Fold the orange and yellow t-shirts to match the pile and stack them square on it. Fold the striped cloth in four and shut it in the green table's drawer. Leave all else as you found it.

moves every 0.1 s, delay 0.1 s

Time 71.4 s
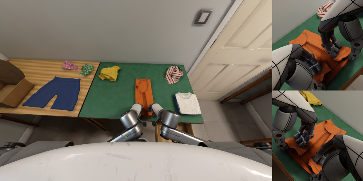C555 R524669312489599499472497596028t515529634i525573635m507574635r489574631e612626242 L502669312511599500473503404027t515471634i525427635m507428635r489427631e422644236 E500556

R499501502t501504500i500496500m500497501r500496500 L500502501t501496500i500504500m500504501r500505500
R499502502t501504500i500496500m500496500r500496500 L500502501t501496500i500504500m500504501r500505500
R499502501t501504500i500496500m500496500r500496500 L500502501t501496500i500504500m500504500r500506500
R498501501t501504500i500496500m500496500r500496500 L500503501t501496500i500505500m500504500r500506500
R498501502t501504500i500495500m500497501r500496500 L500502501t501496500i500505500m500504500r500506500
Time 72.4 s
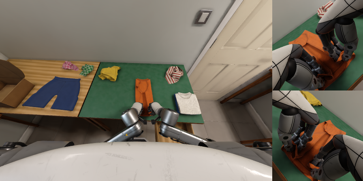C555 R523669315489599500472497596004t517540635i525559636m507561635r489560631e611627244 L503669314511599500473503404003t517460635i525441636m507440635r489446631e424644239 E500556

Rt501505500i500494500m500496501r500496500 Lt501493499i499507499m500504501
Rt501507499i500493498m500501500r500496500 Lt502491499i499507498m500499500
Rt501513496i498492497m500497499r500494500 Lt502485495i498508497m500502499
Rt503528489i496486494m499492497 L499503498t504470488i496516494m499507497
Rt505540480i494480490m499488495r500496500 L499502499t506459478i494523489m499511495
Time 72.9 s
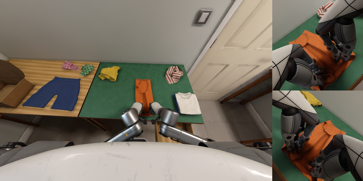C555 R523669315489599500472497596001t517540636i525554635m507559635r489554631e611627244 L503669315511599500473503404000t517458636i526445636m507441635r489449631e424644239 E500556

Rt506542478i494478489m499488494 Lt506459478m499511495
Rt506542479m499489495 Lt505460478i492522489
Rt506541479 Lt505460479
Rt506541479i493478489 Lt505461479
Rt506541479 Lt505461479
R500502499t506541479 Lt505461479
R500499502499501500500t506541479 L499499502t505461479
R500495506498501500500t506541479 L499495506498499500500t505461479e498499515
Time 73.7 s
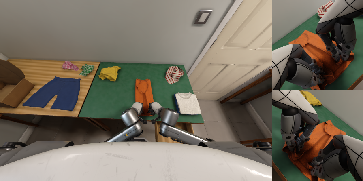C555 R523669315489599499472498596000t517541635i526555636m505558635r489551631e611627245 L503669315511599500473503404000t518455635i526445636m505443634r489449631e424644239 E500556

R500490510498501500500t506541479 L499490510t505461479e495498526
R499486512498501500500t506541479 L498486513497499500500t505461479e496498528
R499486512498501500500t506541479i493477489 L498486512t505461479e499498525
R499487509498501500500t506541479 L498487510498499500500t505462479e499497523
R500491506t506541479 L499491506t505462479e499497516
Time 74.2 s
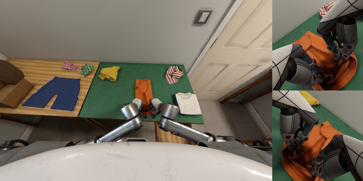C555 R523663320489599496474501596000t517541635i526554636m505557635r489551631e610626252 L502663320511599496475499403000t518454635i526445636m505443634r489449631e422643251 E500556

R499495502499500500500t506541479 L499495502499500500500t505462479
Rt506541479 Lt505462479
Rt506541479 Lt505462479
Rt506541479 Lt505462479
Rt506541479 Lt505462479
R499497502t506541479 L499496503t505462479e500499507
R499492506499500500500t506541479 L500492506499499500500t505462479e499497517
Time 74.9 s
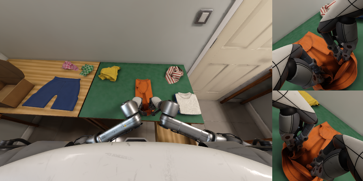C555 R523662321489599495474502596000t517541635i525555636m505557635r489551631e610626253 L502662321511599495475498403000t518454635i526445636m505443634r489449631e422642253 E500556

R499488510498500499500t506541479 L499488510498499500500t505462479e497494526
R500486512497501499500t506541479 L499486512497499500500t505462479e499494527
R499485514t506541479 L499485514497500500500t505462479e503495524
R499484515497501500500t506541479 L500484514497500500500t505462479e507495522
R499484515497500500500t506541479 L500483516497499500500t505462479e504493527
